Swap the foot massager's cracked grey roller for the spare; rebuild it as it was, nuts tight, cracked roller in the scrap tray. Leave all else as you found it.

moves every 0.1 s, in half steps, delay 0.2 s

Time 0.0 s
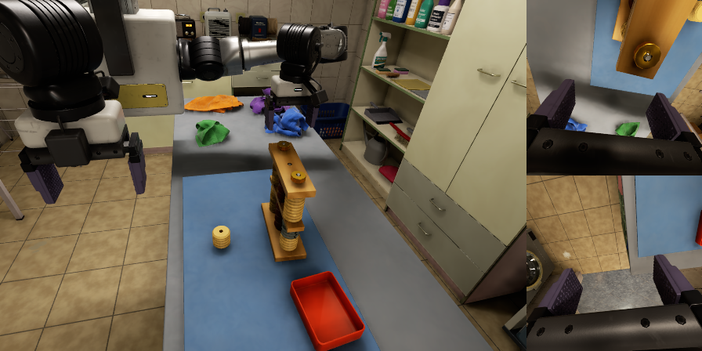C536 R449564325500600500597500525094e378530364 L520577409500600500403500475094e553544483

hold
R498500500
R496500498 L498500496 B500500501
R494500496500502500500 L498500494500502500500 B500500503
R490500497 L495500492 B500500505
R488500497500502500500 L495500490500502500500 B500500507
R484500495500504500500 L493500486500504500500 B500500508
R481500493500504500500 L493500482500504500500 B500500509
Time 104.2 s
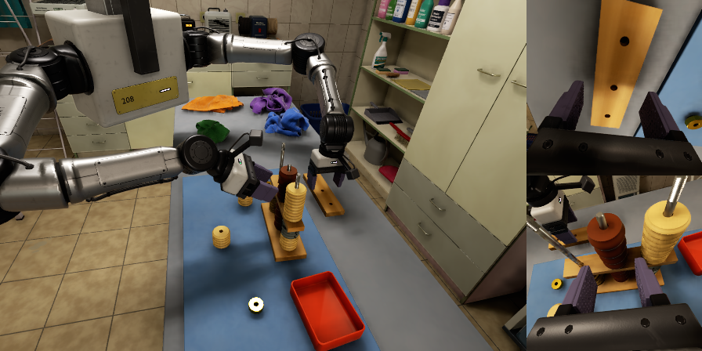C536 R510600378585550516518500402051e399570332 L552630422500600500403500477074e539554497

R510502501
R524504504
R543504509
R551506512
R547506511
R535504508
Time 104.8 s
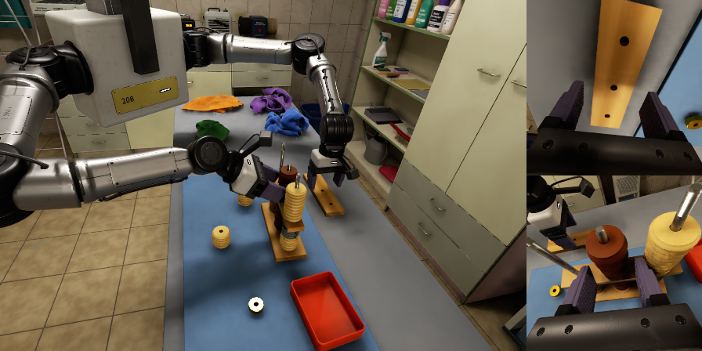C536 R516601379585550516518500402051e403571334 L552630422500600500403500477074e539554497

R518502503
hold
hold
R498498500500500498460
R500498500500500498460
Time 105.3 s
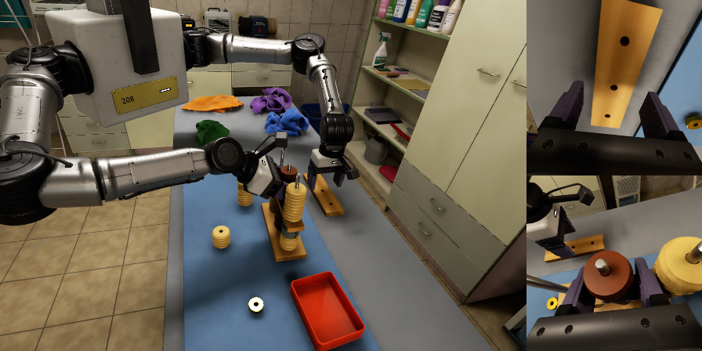C536 R522602380585550516518500402051e410572337 L552630422500600500403500477074e539554497

R500500500500500500460
hold
hold
R500500500500500500460
R500500500500500500490
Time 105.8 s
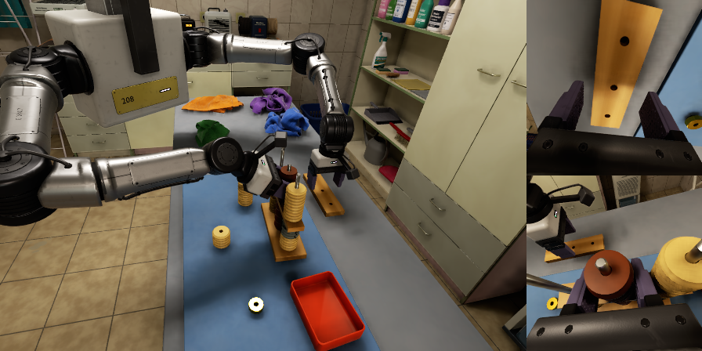C536 R522602380585550516518500402042e410572337 L552630422500600500403500477074e539554497

R500500500500500500490
R500500500500500500490
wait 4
R500484500 L498498502502506498480
R500466500e504470498 L496494504504512498500
R500434498e502446494 L492488507506522498500
R500412498e500438494 L491482509508532495500
R500396498e502430496 L489482513510538495500
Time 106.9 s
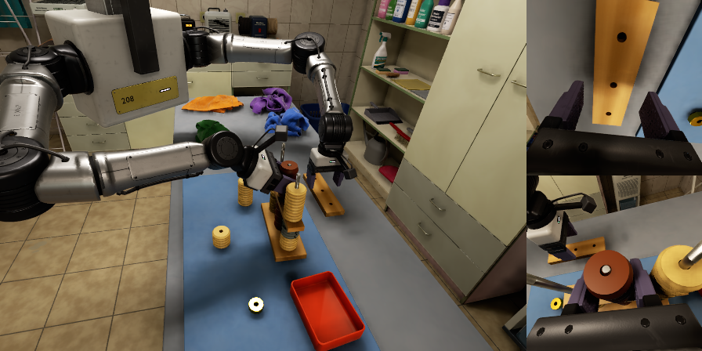C536 R522597381585550516518500402041e410569336 L552629422501600502402501483071e539553497

R498398502e500432498 L489480513510538495500e500492502
R488422505e490448495 L487482513510538495500e498484506
R474450508500496500500 L487480511510538493500e498478502
R453490513500492500500 L487482511510538493500
R433520519500488500500 L487482513510538495500
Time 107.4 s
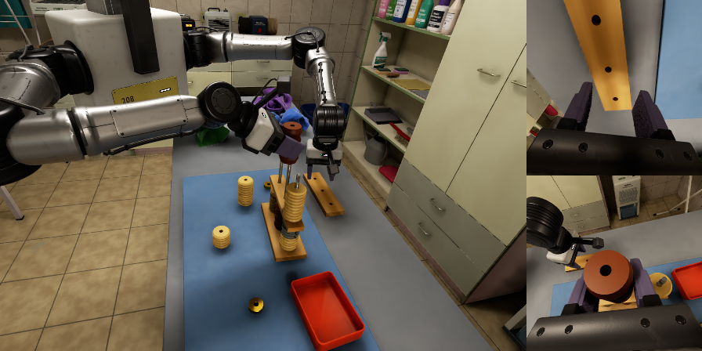C536 R520574381585550516519500402041e409553335 L549624425507599508402506517054e539550498

R423552521500484500500 L487480513510536495500
R427568521500484500500 L489480513512536493500
R433582521500484500500e451546485 L489480511510538493500
R439586520500484500500e455544489 L489482509510538495500
R441586520500484500500e455546491 L489482509510538493500
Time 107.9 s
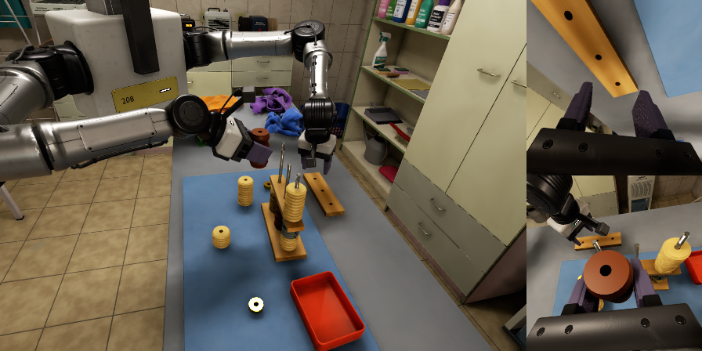C536 R503583386583550526530500405041e397558331 L546619429517598513413508549054e539545499

R441586518500484502500e460542495 L488484507510538493500
R439586516500484502500e458542497 L488484507508538493500
R441588516500484500500e458544499 L488486505508538493500
R443588518500486500500e462542501 L486486503505538492500
R449586516500488500500 L486486501505538492500
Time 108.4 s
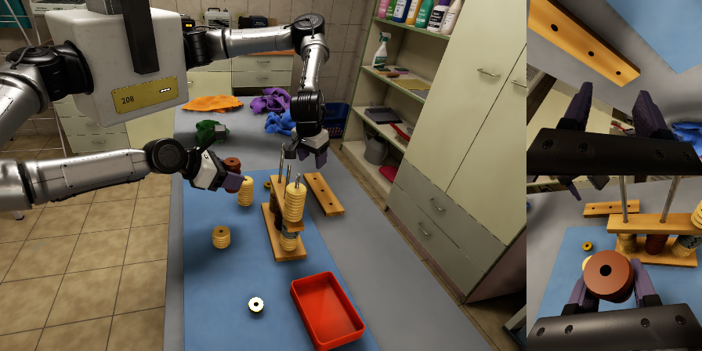C536 R488606391578550537543500410041e386570329 L543615431527595513436508576054e538541500

R467578510500492500500 L488488499505538492500
R484568505500496500500 L488490499505538492500e496482502
R498548502 L486490497503536492500
R502532500 L485490493501538492500
R500514500 L485492493501538490500
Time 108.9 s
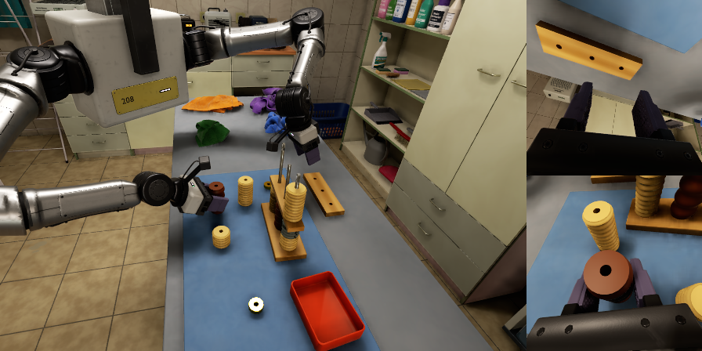C536 R479625394575550543550500413041e378581330 L539612431537593507463508593054e537537501

L485494491501538490500
R500500498 L483494489499538490500
L483496489499538490500
L483496487499538490500
L483498485497538490500e498492502
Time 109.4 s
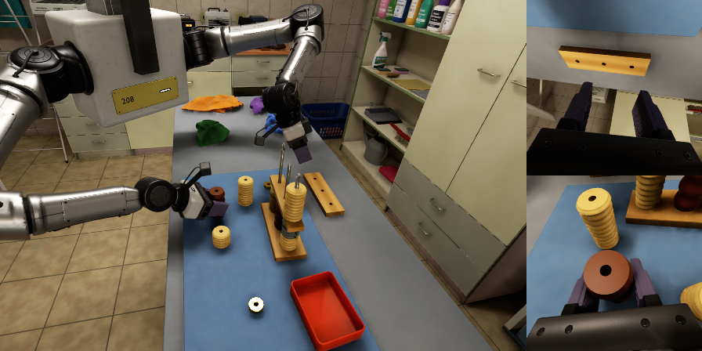C536 R479629394575550543550500413041e378584331 L535610428545589492501509600054e537535503

L483498483497538490500
L483500483497538490500
L481500481495538490500
L481502479493538490500
L481502479493538490500
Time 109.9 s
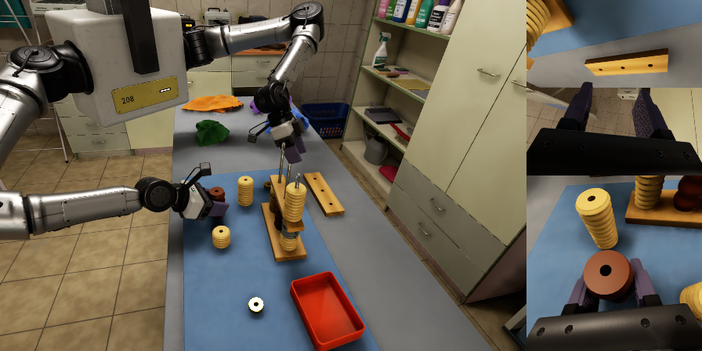C536 R479629394575550543550500413041e378584331 L530609424547584474536509593054e537533504

L481502479495536490500
L481502479495536490500
L480504477493538490500
L479504479493538490500e507526516
L479502479493538490500e507530518
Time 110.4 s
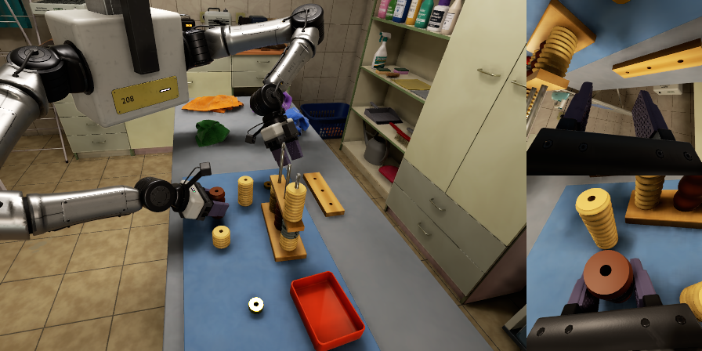C536 R479629394575550543550500413041e378584331 L525610419542578454565509575054e537535505

L479502479493538490500
L479502479493538490500
L479502479495538490500
L479502479495538490500
L479502479493538490500
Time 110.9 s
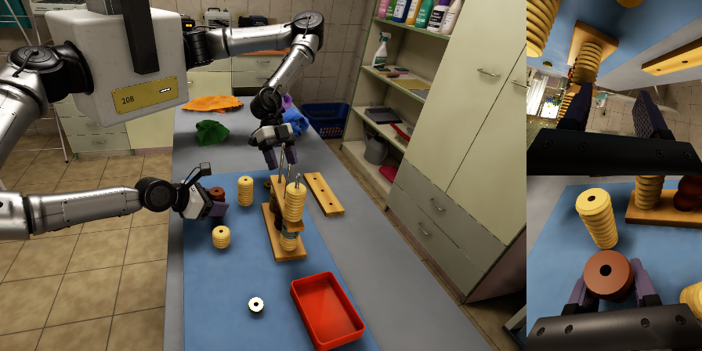C536 R479629394575550543550500413041e378584331 L519611414530572437587506548054e538540508

L479504483493534492500
L483502487496526494500
L489502491498518496500
L496500496498510498500
hold
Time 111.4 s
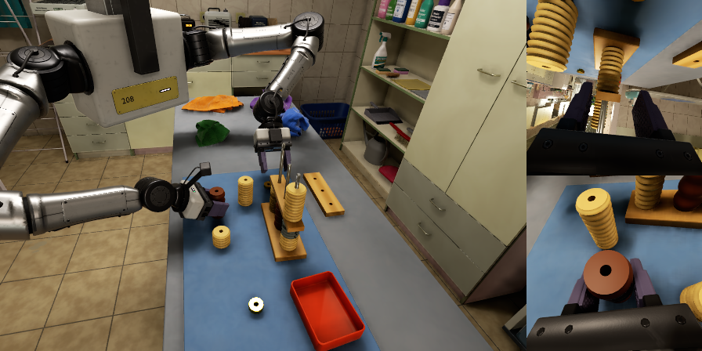C536 R479629394575550543550500413041e378584331 L514611409515567428598501521054e539541508

L500500500
hold
R500500500500500500521
hold
hold
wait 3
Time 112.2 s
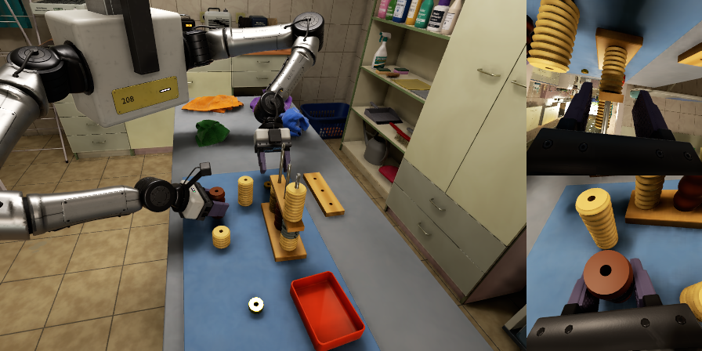C536 R479629394575550543550500413041e378584331 L514611409513567427598500518054e539541508

hold
hold
R500498500
R500492500
R500480500
R500462500
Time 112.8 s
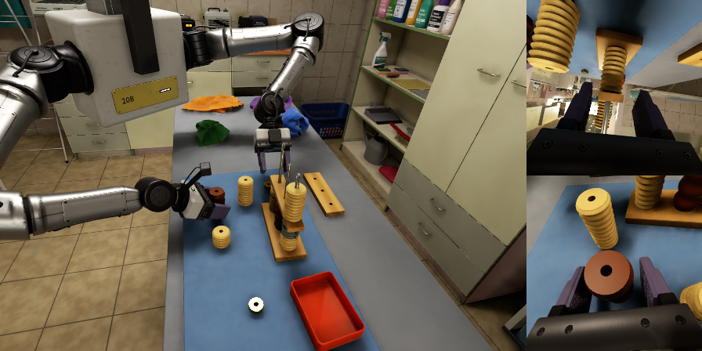C536 R479629394575550543550500413062e378584331 L514611409513567427598500518054e539541508

R500444500e503456490
R500432500
R504426498500500500489
R517434485500504500500
R534446470500510500500
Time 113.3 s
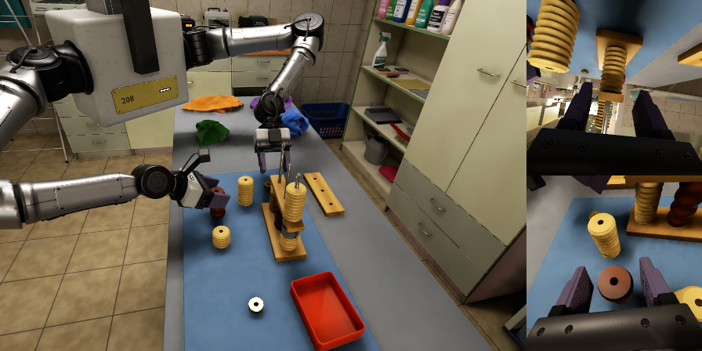C536 R479620394575550543550500413062e379576329 L514611409513567427598500518054e539541508

R559464450500516500500e524472498
R577474432500522500500e538478503
R587480424500524500500e542484505
R587480422500526500500e543492507
R585480422500526500500e545494509
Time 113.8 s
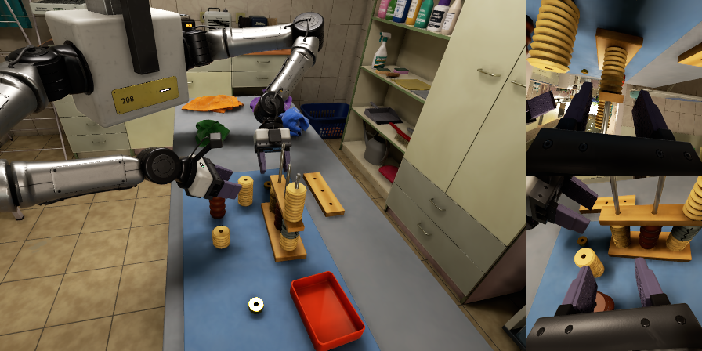C536 R488606386578550537543500410051e384567328 L514611409513567427598500518054e539541508

R581482428500524500500e547496511
R562486444500518500500e537498509
R542492463500514498500e524496506
R519496481e512496503
Re504504502
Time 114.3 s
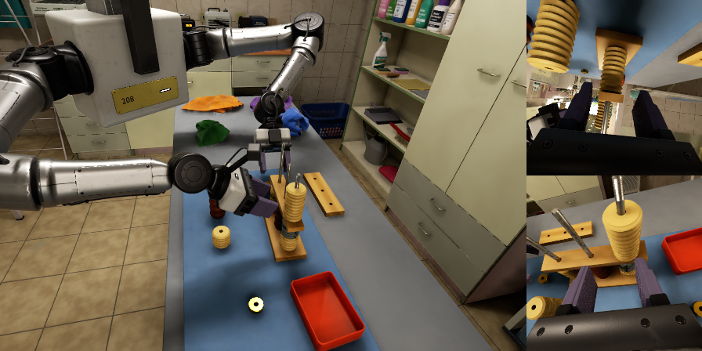C536 R509601366584550520522500403051e395565330 L514611409513567427598500518054e539541508

hold
L500500500
R502500500
R512502503 L501502492
R524504506 L503506482
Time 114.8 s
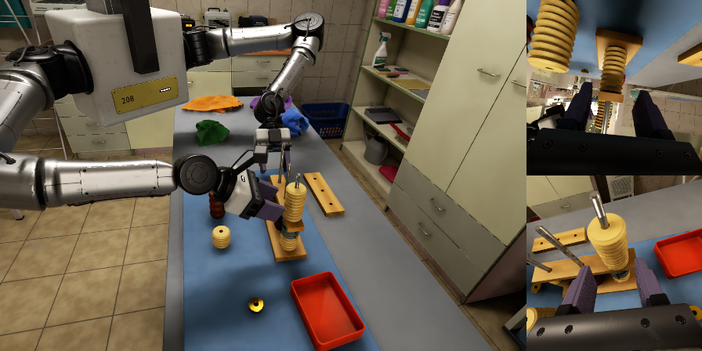C536 R513600363585550516518500402051e396565331 L514611409513567427598500518054e539541508

R541504509 L506512470
R551506508 L507516461
R547506509 L508514465
R535504508 L504512476
R516502505 L501506490
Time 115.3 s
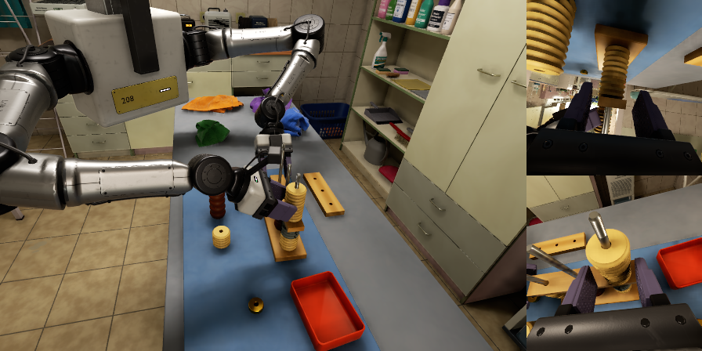C536 R520601364585550516518500402051e404565333 L515613403513567427598500518054e539542502

hold
R500500498
R500500498500500500460 L500500500500500498460
R500500498500500500460 L500500500500500500460
R500500500500500500460 L500500500500500500460
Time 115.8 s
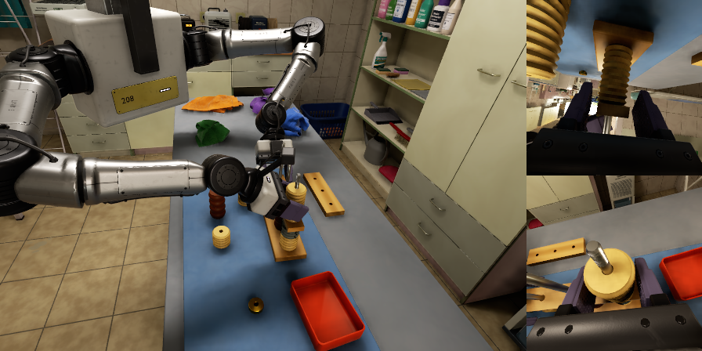C536 R525602365585550516518500402051e408566335 L515615400513567427598500518054e538543499

L500500500500500500460
R500500500500500500460 L500500500500500500460
R500500500500500502490 L500500500500500500464
R500500500500500502490
R500500500500500500490
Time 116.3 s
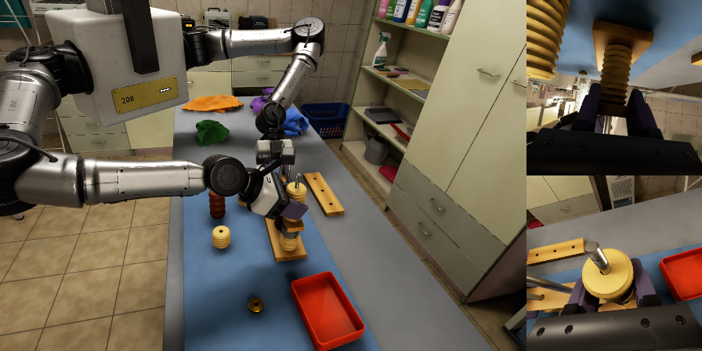C536 R525602365585550516518500402041e408566335 L515615400513567427598500518036e538543499

hold
hold
hold
hold
hold
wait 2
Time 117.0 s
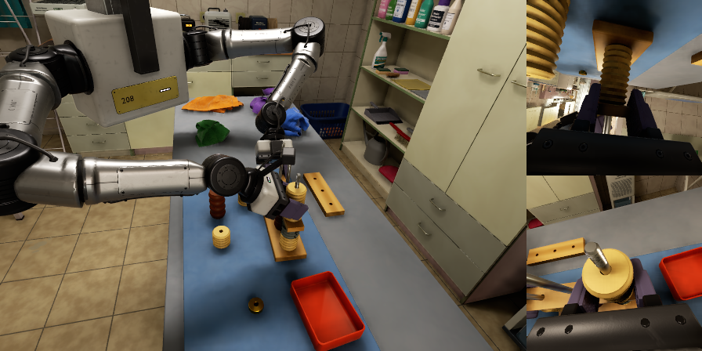C536 R525602365585550516518500402041e408565335 L515615400513567427598500518035e538543499

R500488500
R500474500e500476498
R500450500e502458498
R500430500
R500414500
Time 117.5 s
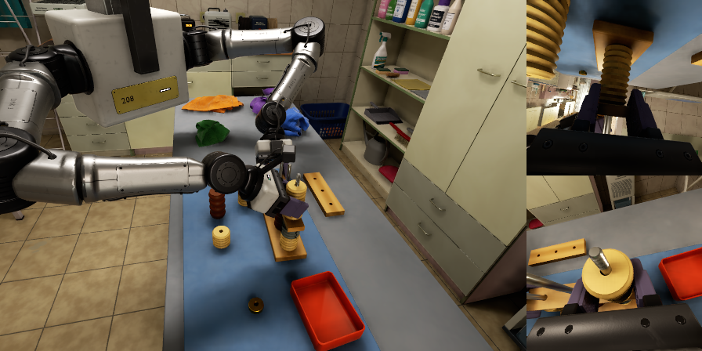C536 R525599365585550516518500402041e408563335 L515615400513567427598500518035e538543499

R500408500 L500498500
R500408500 L500484500
R498414498e494446502 L500464500
R491430493 L500438500
R481456485 L500418500
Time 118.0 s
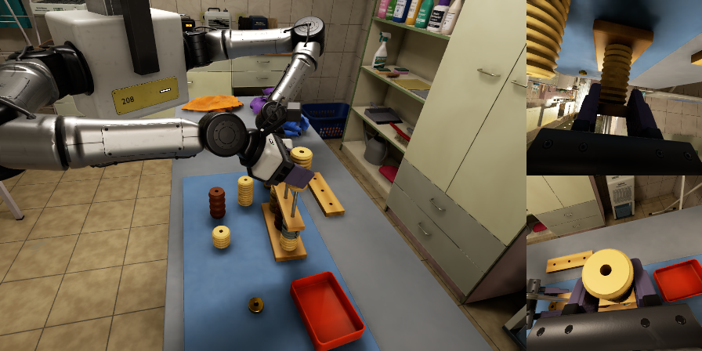C536 R525578365585550516518500402041e407550335 L515614400513567427598500518035e538542499

R462502473 L500406500
R447546462 L498406500
R445582460 L500406498e471426518
R451596465e451546481 L502410500e478444526
R458606467e457550487 L517426513e489472543
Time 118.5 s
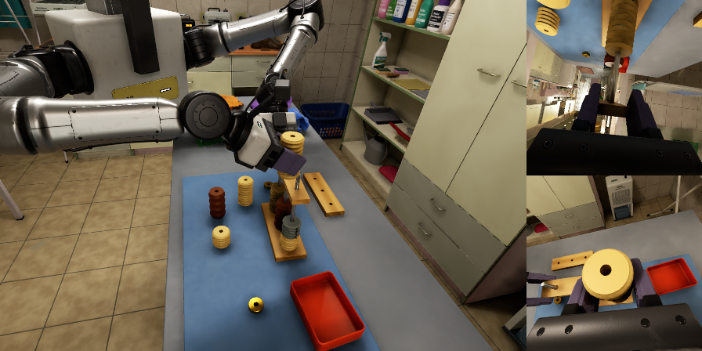C536 R517573360585550516518500402041e399547332 L515594400513567427598500518035e533524502

R460606469e461552489 L536450528e502504558
R460608471e463554493 L561478546e516538581
R460606471e466550494 L581490563e515550595
R460608469e468548498 L591500570e509552596
R464606472e476546500 L587500566e502548584
